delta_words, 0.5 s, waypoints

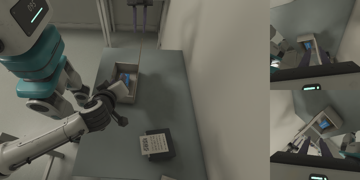R -67 462 349, 11 53 84, -84 50 -20, 40. L 25 454 673, -1 84 -55, 99 -7 -12, 36. Base. Camera 703, 0 84 54, 100 0 0

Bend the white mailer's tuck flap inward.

R right 35 up 22 near 20 tipaway 21 cw 13 tipleft 27 L right 0 B500500500
